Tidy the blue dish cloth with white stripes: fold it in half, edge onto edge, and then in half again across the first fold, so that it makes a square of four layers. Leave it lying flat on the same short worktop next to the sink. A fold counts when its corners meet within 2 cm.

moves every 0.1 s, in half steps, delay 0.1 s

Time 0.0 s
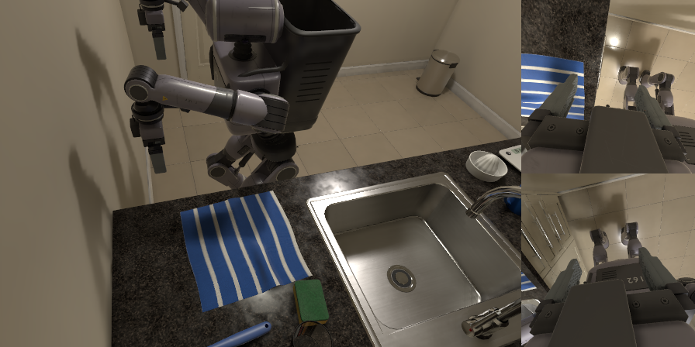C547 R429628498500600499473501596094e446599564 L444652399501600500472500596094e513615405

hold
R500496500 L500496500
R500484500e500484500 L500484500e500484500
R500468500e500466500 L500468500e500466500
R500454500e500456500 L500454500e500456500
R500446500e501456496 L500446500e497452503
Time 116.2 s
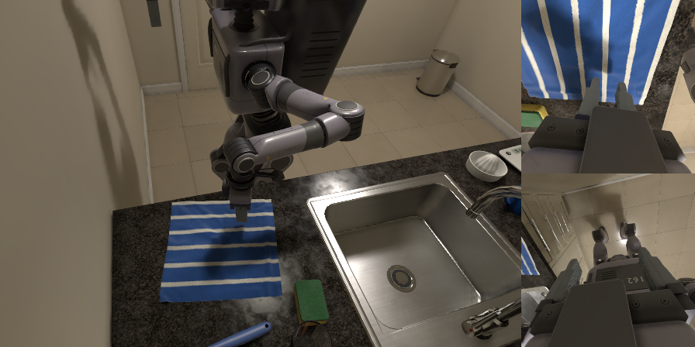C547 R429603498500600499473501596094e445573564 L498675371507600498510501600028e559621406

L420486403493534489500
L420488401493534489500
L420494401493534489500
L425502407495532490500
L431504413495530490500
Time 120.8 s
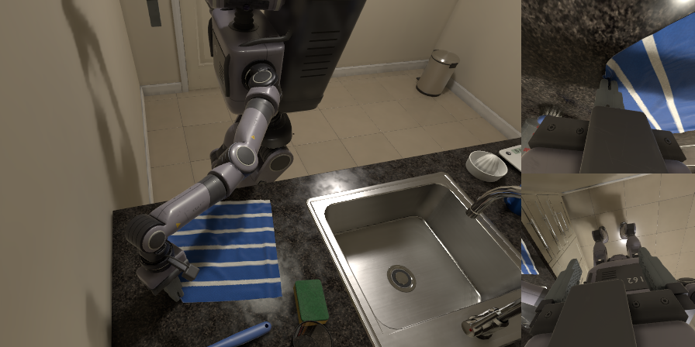C547 R429603499500600499473501596094e445573564 L463691325519597483564501576003e495645392

L510488520500492500500
L516470541499486504500
L525458560500480506500
L533460576503476509500
L535470582506476514500
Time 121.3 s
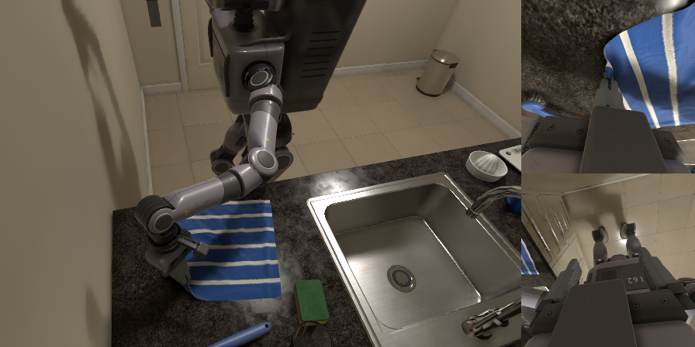C547 R429603498500600499473501596094e445573564 L467685335518597484555503584003e508646390

L535478587510476516500
L535484589510476516500
L534494591512474516500e591400525
L534504591512474514500
L533510582512476514500
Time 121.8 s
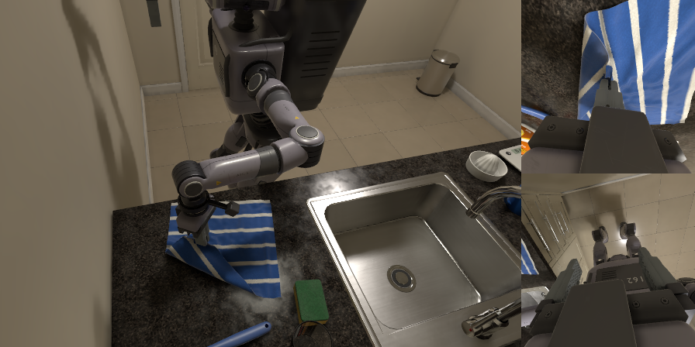C547 R429603499500600499473501596094e445573564 L476681358507599493534504594003e535629392

L530512570511478512500
L523512553508484507500
L516512536505492504500
L510514526
L511518525501498503500
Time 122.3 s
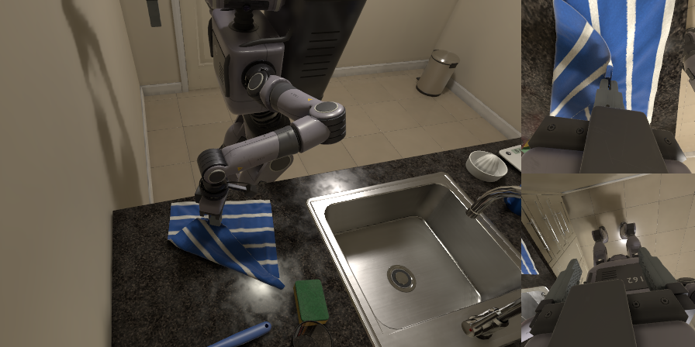C547 R429603498500600499473501596094e445573564 L483684372501600500521500598003e548616400

L508522520
L505522512
L502518507
L501512503
hold
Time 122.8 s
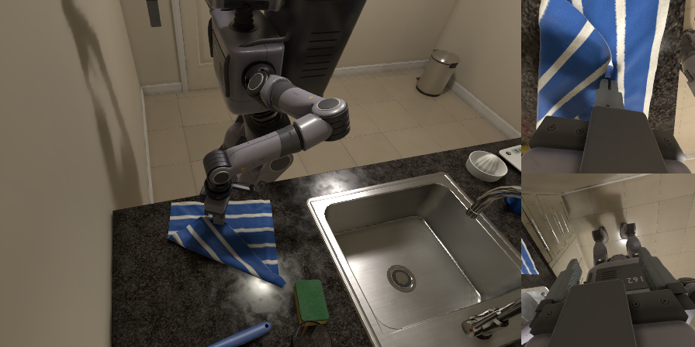C547 R429603498500600499473501596094e445573564 L484689376500600500520500598003e550615402

hold
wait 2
L500500500500498500533
L499498502
L501498504
L502494507
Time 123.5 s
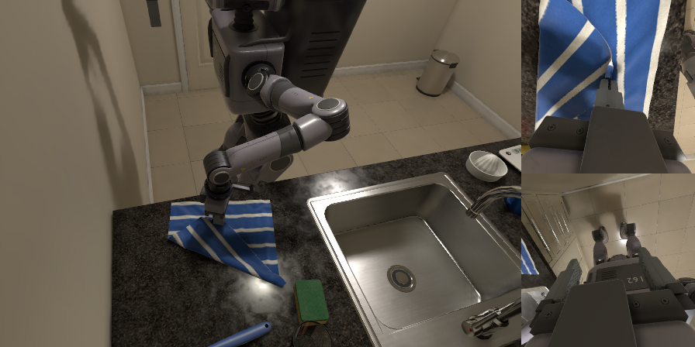C547 R429603498500600499473501596094e445573564 L484689376500600500520500598008e550615402

L503488509
L503480511
L501468509
L502460507500500500492
L505460497
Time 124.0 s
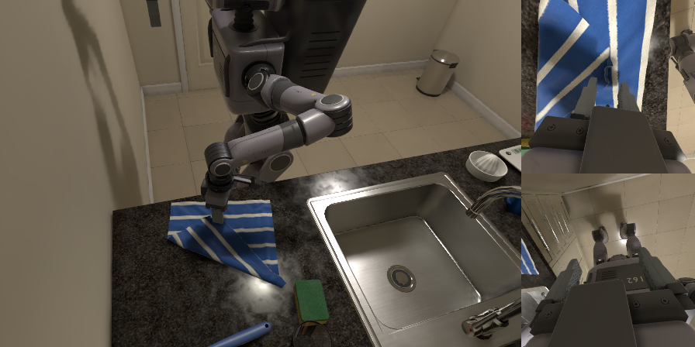C547 R429603498500600499473501596094e445573564 L485683379500600500519500598036e551613403

L513462485
L534460458500490500500
L557458432500476500500
L573466416502468501500
L575476411500466500500
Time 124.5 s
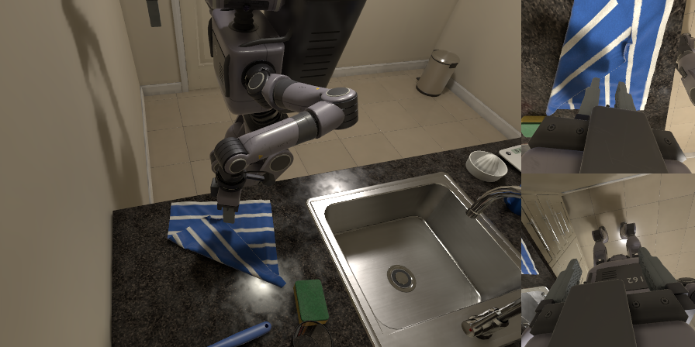C547 R429603498500600499473501596094e445573564 L494673368500600500508500600028e555610407

L575488409500466500500
L575496409500464500500
L575506409498464499500
L574516412499466497500
L564530424499468497500
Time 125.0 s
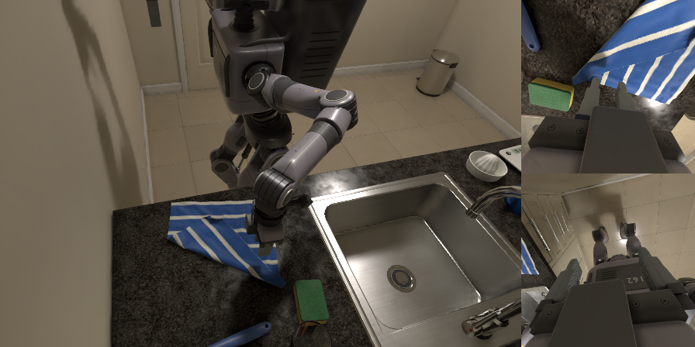C547 R429603498500600499473501596094e445573564 L514671344499600500476499597028e554611406

L551540439499472497500
L531538462498480499500
L514530481498488499500
L504518495
hold
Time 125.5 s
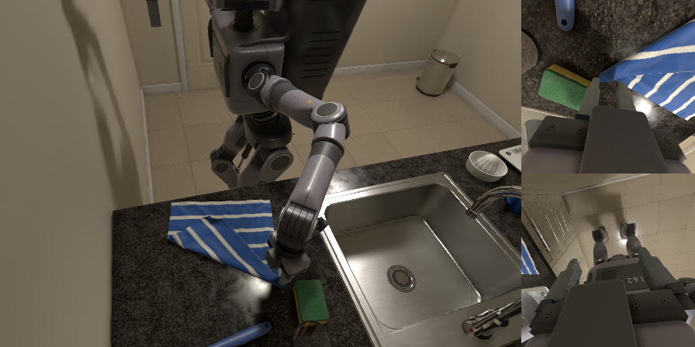C547 R429603498500600499473501596094e445573564 L524679333500600500458500591028e550617401

L498502499500500500500
hold
hold
L500502500
L497520501500498500500
L497542503
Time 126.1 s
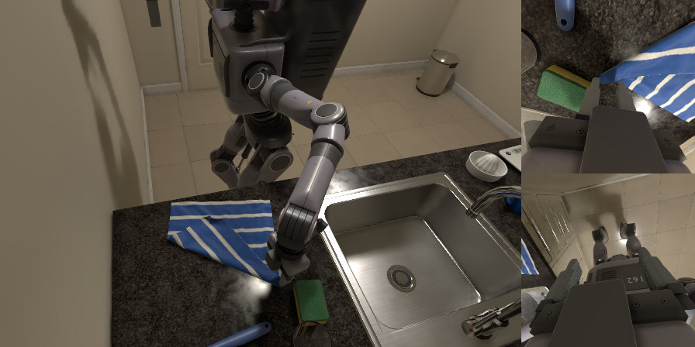C547 R429603498500600499473501596094e445573564 L524680333500600500458500591028e550617401

L499550504500498500500
L499546502500498500500
L499538502500498500500
L499530502
L500520500
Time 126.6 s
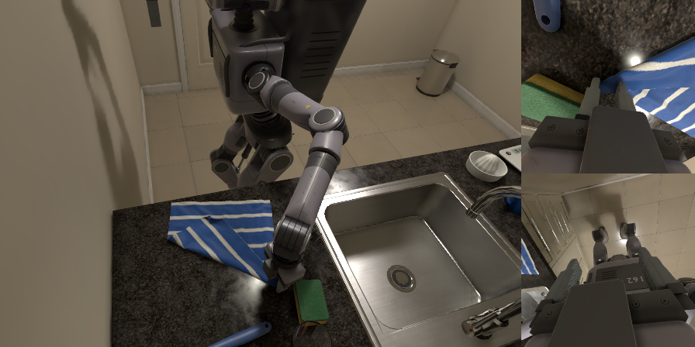C547 R429603498500600499473501596094e445573564 L524692334500600500456500590028e549620400

hold
L500514500
L500512500
L500510500
L500508500
hold
L500508500501500498490
L499508502501500498490
L496508505500500500490
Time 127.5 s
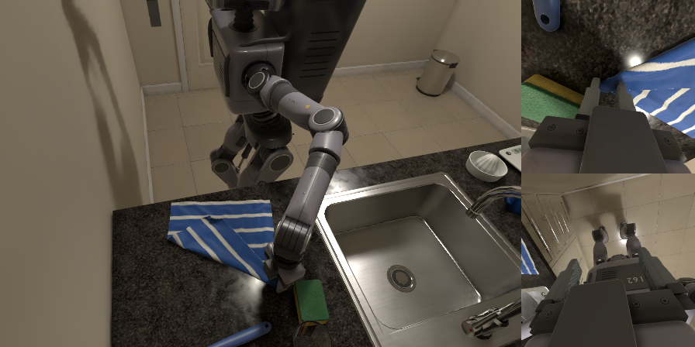C547 R429603499500600499473501596094e445573564 L524692334500600500456500590028e549620400

L496508507
L496508507
L498508506501500498491
L498506508503502499491
L498508506
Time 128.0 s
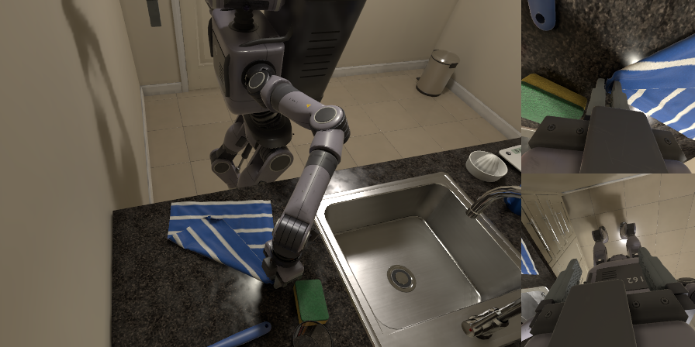C547 R429603499500600499473501596094e445573564 L523692335500600500455500589008e550620400

L498508506500500500495
L498506506
L499508504
hold
hold
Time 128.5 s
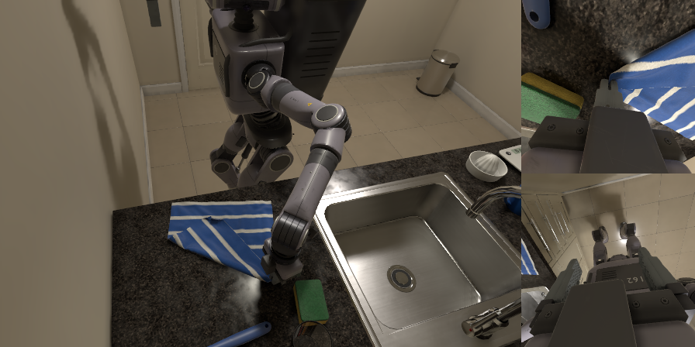C547 R429603499500600499473501596094e445573564 L522692336500600499456500590003e551619401

L498496508503504499500
L498482514503510499500
L500456527500520500500
L499436544500528500500
L497432556500530500500
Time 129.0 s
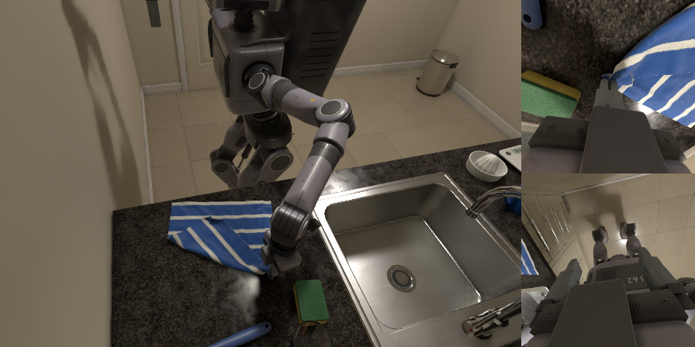C547 R429603498500600499473501596094e445573564 L522685341500600500465500594003e553616403

L497440562500530500500
L496450570500532500500
L496460577502532501500
L497476583502530501500
L496490585502530501500
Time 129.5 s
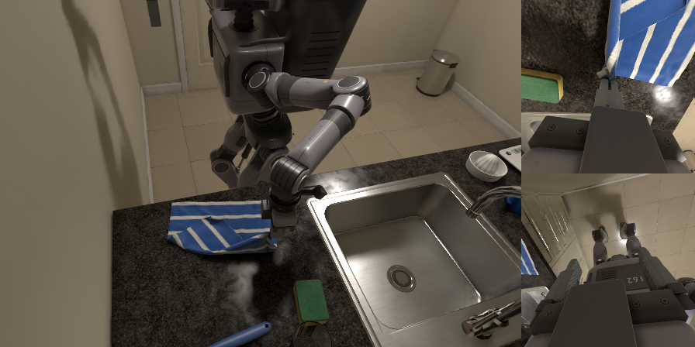C547 R429603498500600499473501596094e445573564 L521671359500600500493500600003e563608415

L495506587502532501500
L494518584502530501500
L496528572500528500500
L496532558500524500500
L498528539502516501500
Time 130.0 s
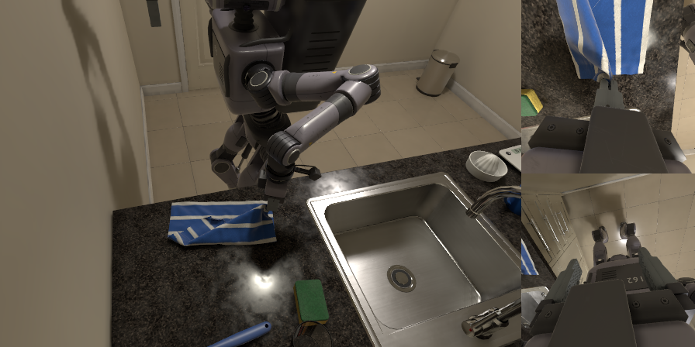C547 R429603498500600499473501596094e445573564 L520675380500600500521500598003e572606428

L497518522502510501500
L499510510
hold
hold
hold
L498506520
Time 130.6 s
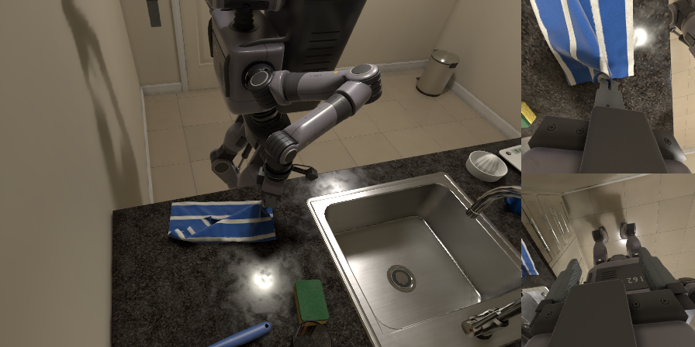C547 R429603498500600499473501596094e445573564 L520678384500600501527500596003e574607430

L494512538500502500500
L494522546
L493530542500502500500
L494534532
L496532520
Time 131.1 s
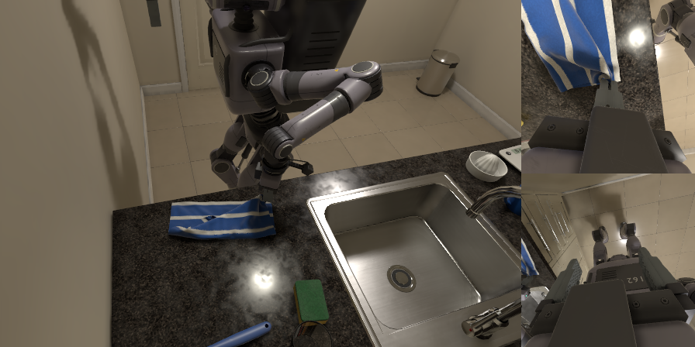C547 R429603498500600499473501596094e445573564 L518683393500600500528500596003e575607433

L499526510
L499518502
hold
L501502498
hold
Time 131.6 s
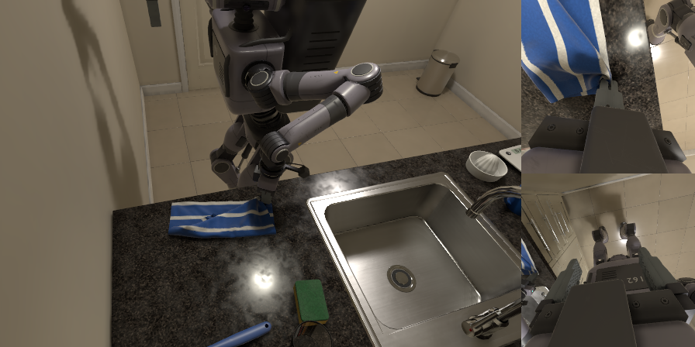C547 R429603498500600499473501596094e445573564 L518689396500600500528500596003e575607432

hold
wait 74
L501490496
L501474490
L504452476500498500500
L505438464500494500500e502504501
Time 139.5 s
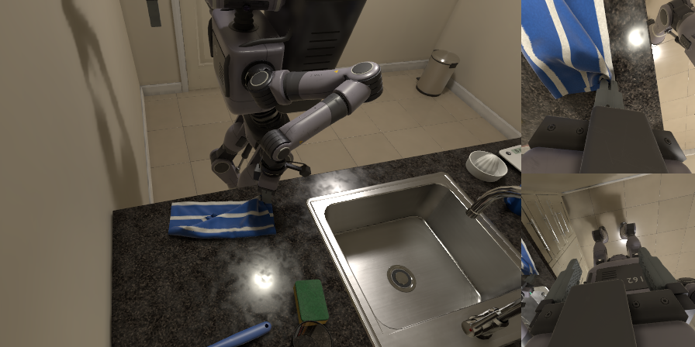C547 R429603498500600499473501596094e445573564 L518685394500600500528500596003e575607432

L506434454500492500500e506524489
L506438449500492500500e504542474
L508442442501490498500e500548462
L508446435501486498500e488528460
L508456429500484500500
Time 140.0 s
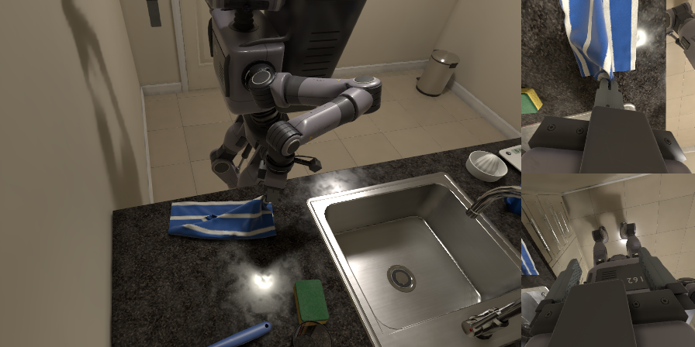C547 R429603498500600499473501596094e445573564 L520668380500600501520499598003e576614428

L509470425500484500500
L510492415498482499500
L511510407498478499500
L509524419498480499500
L507534439498486499500
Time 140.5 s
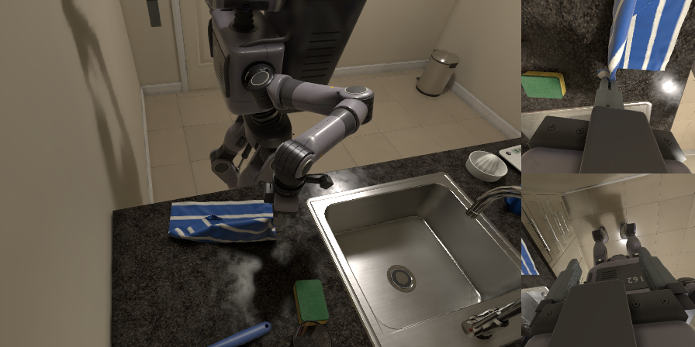C547 R429603498500600499473501596094e445574564 L522664359500600501502499600003e568615417

L503538470498492499500
L499540496
L496526518500504500500
L495510530500508500500
L494504544500514500500
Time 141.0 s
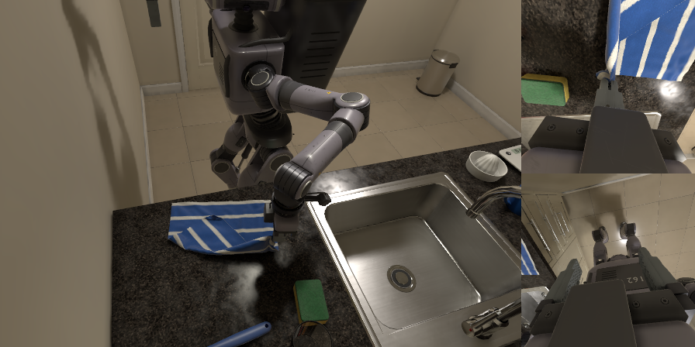C547 R429603498500600499473501596094e445574564 L523673355500600501500499600003e565617413

L492508556500518500500
L493514563500518500500
L491518560500518500500
L492522552502518501500
L494522544502518501500
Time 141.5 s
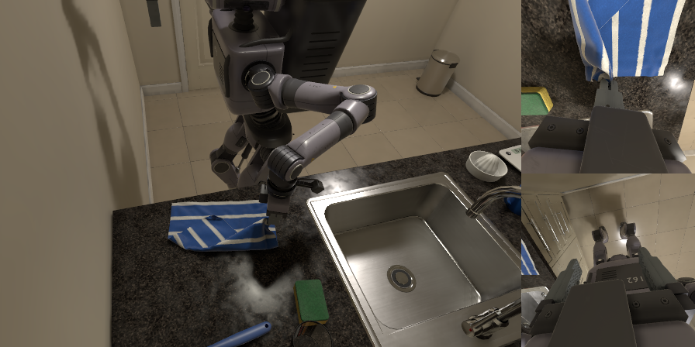C547 R429603498500600499473501596094e445574564 L520676370500600500515500599003e571616421

L497518530500512500500
L498512518500506500500
L498506508
L499502502500502500500
hold
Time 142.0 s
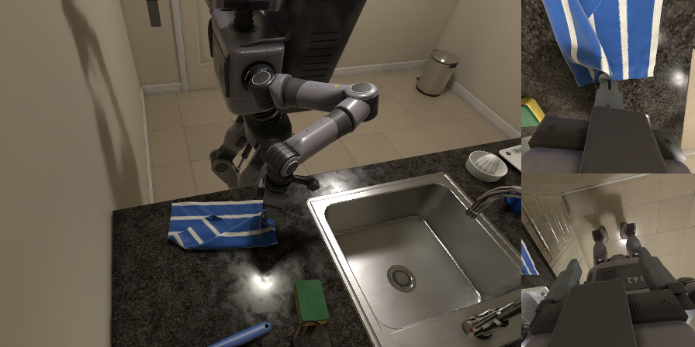C547 R429603498500600499473501596094e445574564 L520680376500600500523500597003e574616424

hold
L497506516500502500500
L497512530500504500500
L497520535500506500500
L498526531502506501500
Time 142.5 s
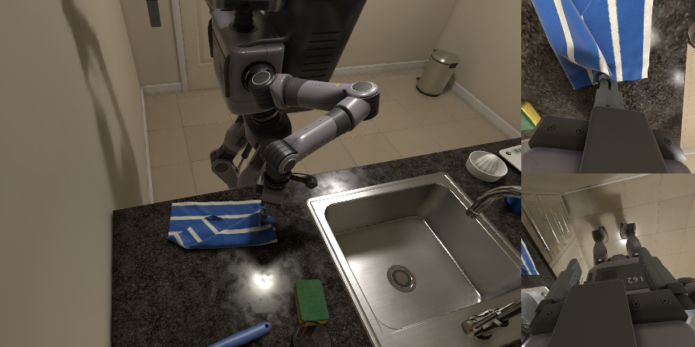C547 R429603498500600499473501596094e445574564 L519681380500600500525500597003e575616425

L498530525502504501500
L499528516500502500500
L499522508500502500500
L500516500
hold
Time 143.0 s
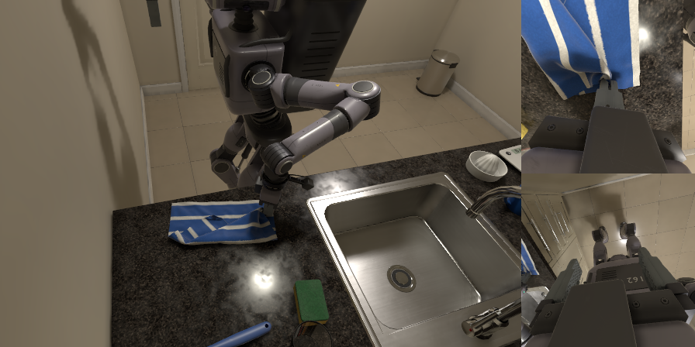C547 R429603498500600499473501596094e445574564 L519688385500600500528500596003e576617427

L500502500
hold
hold
L500498500500500500534
hold
L501496503
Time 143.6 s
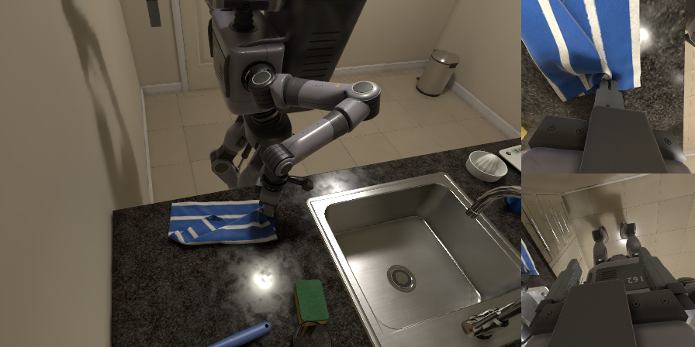C547 R429603498500600499473501596094e445574564 L519689385500600500528500596003e576617427

L503494503
L504488506
L506482506
L504470506
L503460503e505498510
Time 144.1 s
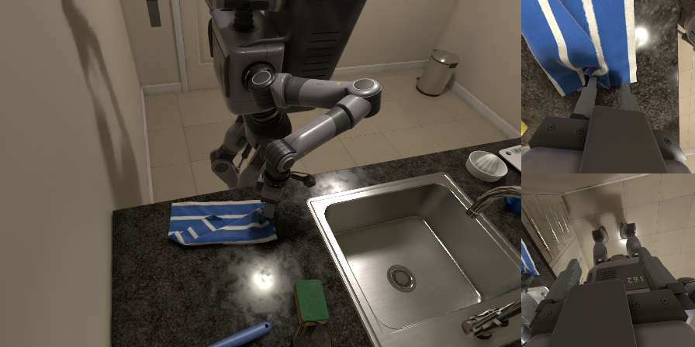C547 R429603498500600499473501596094e445574564 L520685386500600500528500596037e577616428

L502454501
L500454500500500500492
L494456500
L480458496
L444458486500498500500
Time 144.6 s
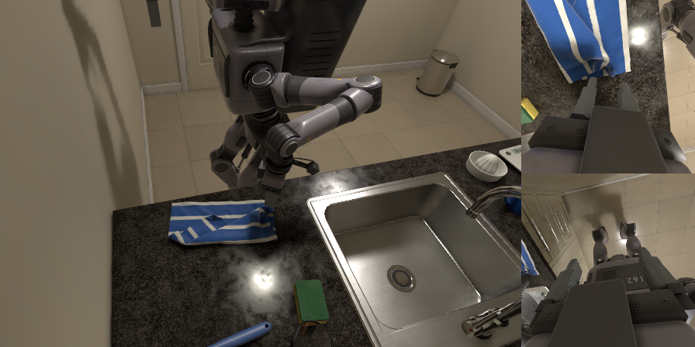C547 R429603498500600499473501596094e445574564 L519673386500600500528500596031e577615430

L406460480500494500500
L381480477500492500500
L380506476500492500500
L395532479500492500500
L421548483500494500500
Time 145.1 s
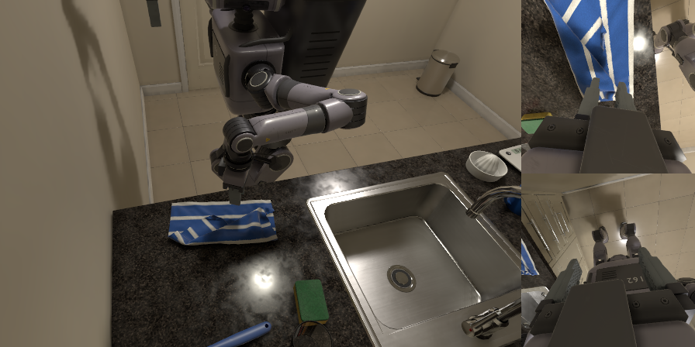C547 R429603498500600499473501596094e445573564 L493669381500600501523499597029e562613411

L453548489499496502500
L480536496
L496518499
L500506500
hold
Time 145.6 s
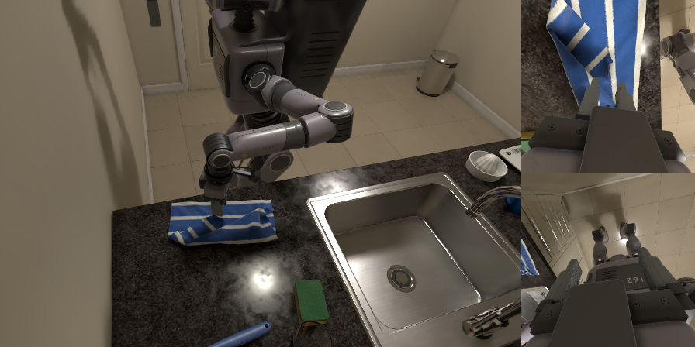C547 R429603498500600499473501596094e445574564 L484678379500600500520500598029e553617403

hold
L494514500500484500500
L487530502500470500500
L485542501501470498500
L489542501500476500500
L494540500500486500500
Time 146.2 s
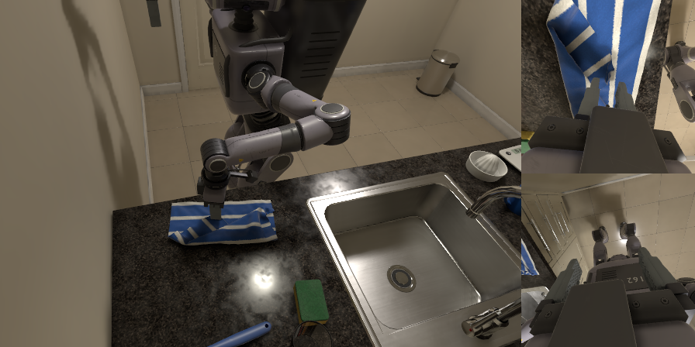C547 R429603498500600499473501596094e445574564 L482683379500600500505500600029e550618401

L498534499
L500522500
hold
hold
hold
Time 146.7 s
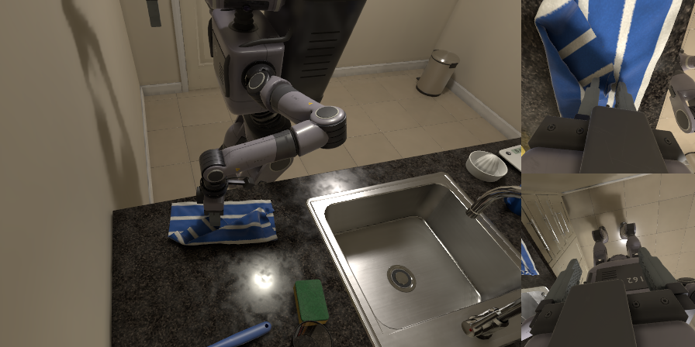C547 R429603498500600499473501596094e445574564 L481690379500600500498500600029e549619400

L500500500
L500504500
L500506500
L500508500
L500508500
L500506500
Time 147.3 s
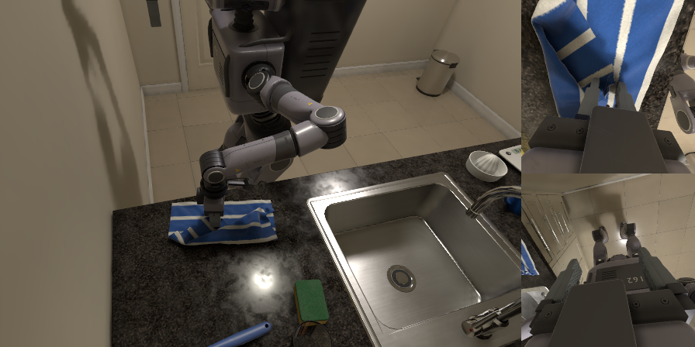C547 R429603498500600499473501596094e445574564 L481692379500600500499500600028e549619400

L500500500
hold
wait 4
L500498500
L500498500500500500490
L498498499500500500490
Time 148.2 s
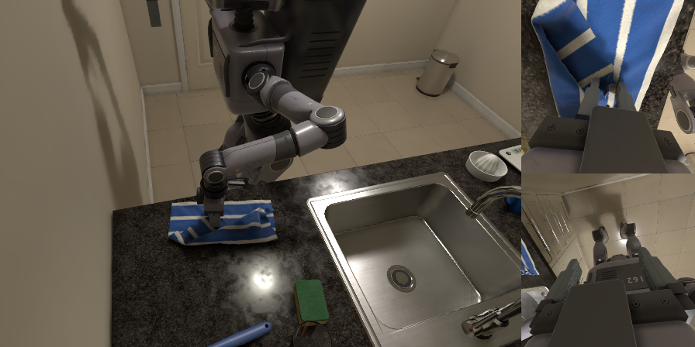C547 R429603498500600499473501596094e445574564 L481691379500600500499500600029e549619400

L500498500500500500490
hold
L500500500500500500491
L500500500500500500491
L500500500500500500491
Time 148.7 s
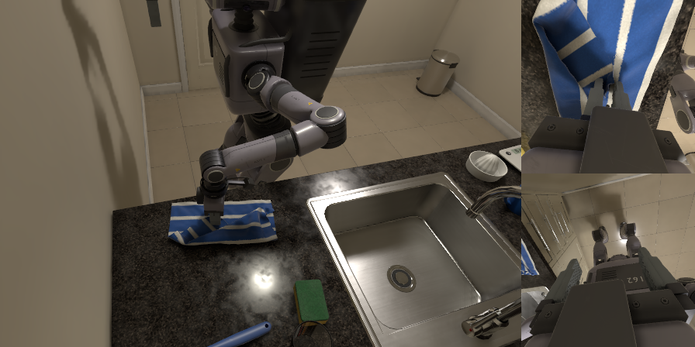C547 R429603498500600499473501596094e445574564 L481691379500600500499500600019e549619400

L500500500500500500495
hold
hold
hold
hold
hold
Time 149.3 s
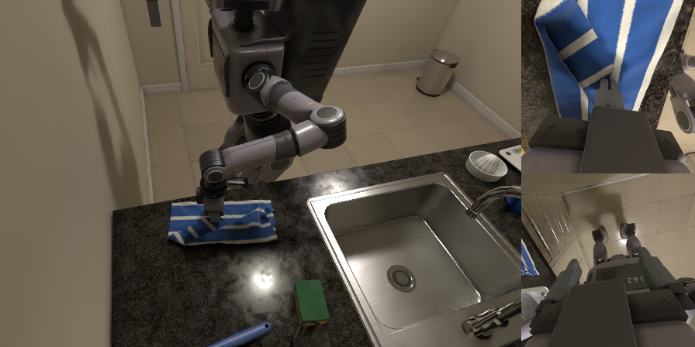C547 R429603498500600499473501596094e445574564 L481691379500600500499500600003e549619400

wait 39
L495490503500490500500
L486478506499478502500
L469464513499460502500
L450454518502442501500
L436460524503434499500
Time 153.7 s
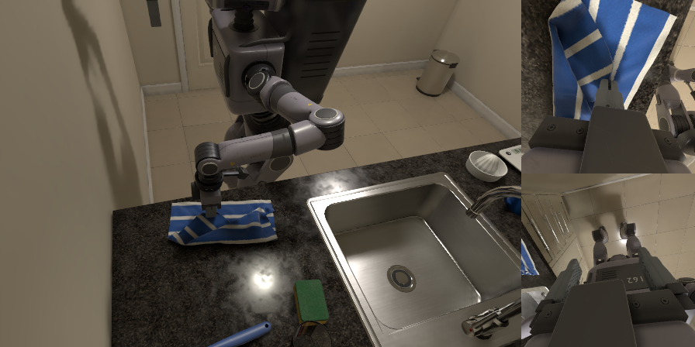C547 R429603498500600499473501596094e445574564 L476685381499600500477500597003e547620399

L429474526503434499500
L433488525500438500500
L441498521500446500500
L457504516500460500500
L474506510500476500500
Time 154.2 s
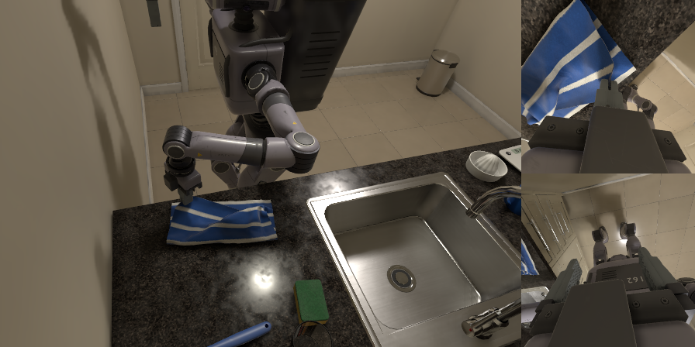C547 R429603498500600499473501596094e445574564 L460681387500600500430500571003e533633391

L488504505
L497502501499496502500
hold
hold
hold
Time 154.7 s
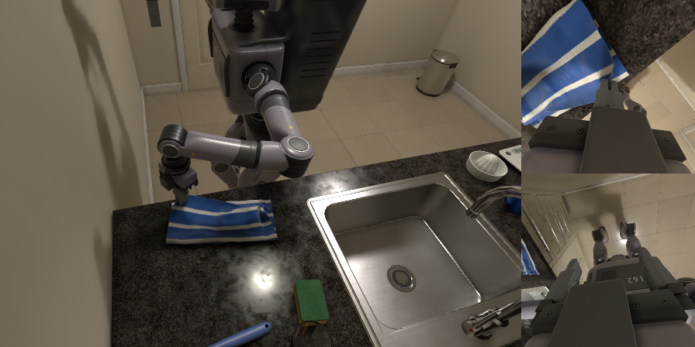C547 R429603498500600499473501596094e445574564 L457681388499600500424500565003e529636390

L500500500
L496502501
L489506503
L484512503
L484518503
L488522505
L491524503
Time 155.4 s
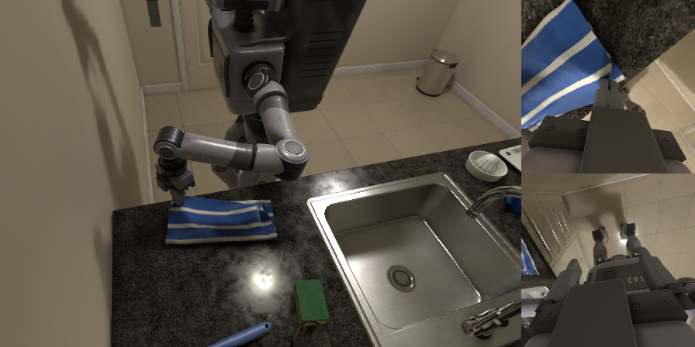C547 R429603498500600499473501596094e445574564 L455684389499600500424500565003e527639390

L496522501
L498516499
L500508500
hold
L500500500
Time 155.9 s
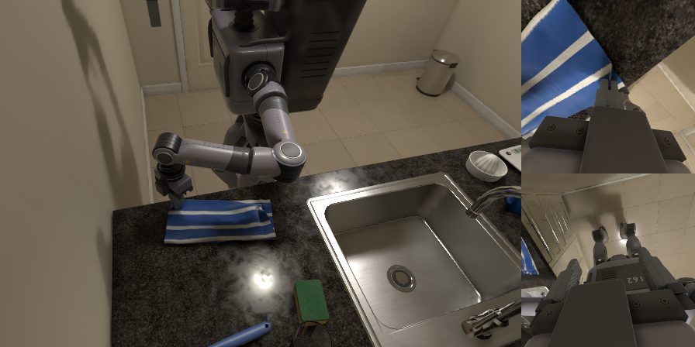C547 R429603498500600499473501596094e445574564 L453689389499600500424500565003e526640390

hold
hold
hold
L500500500501500498517
hold
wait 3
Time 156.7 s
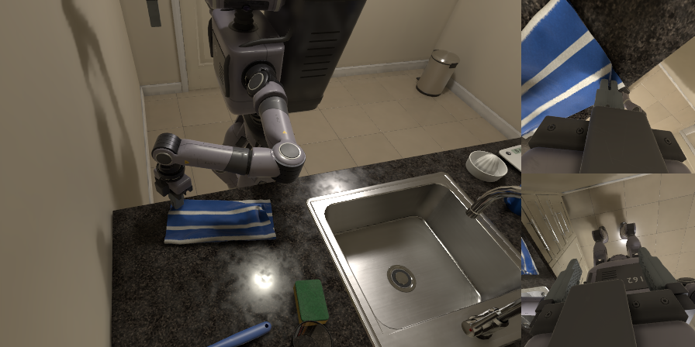C547 R429603498500600499473501596094e445574564 L453689389500600500424500565010e525640390

hold
L497496501503500503500
L495488503506500508500
L492486506509500511500
L488488511511500512500
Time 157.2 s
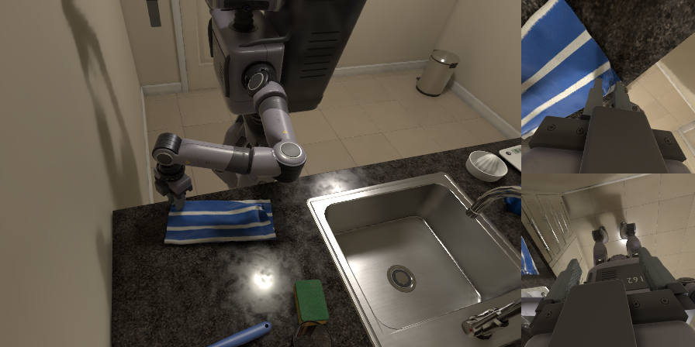C547 R429603498500600499473501596094e445574564 L453687389497600502424497565020e526640390

L486496512511500512500
L488506513511500512500
L490514512508500509500
L491516508
L492514504501500503500
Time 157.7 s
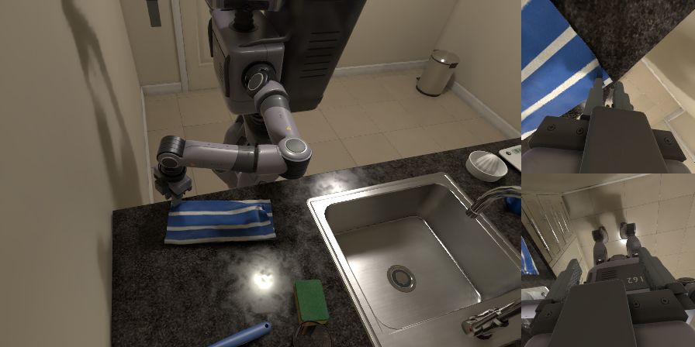C547 R429603498500600499473501596094e445574564 L450688392487599511425483564020e529637390

L497510501
L500498500
L502484501
L503470499
L503456497
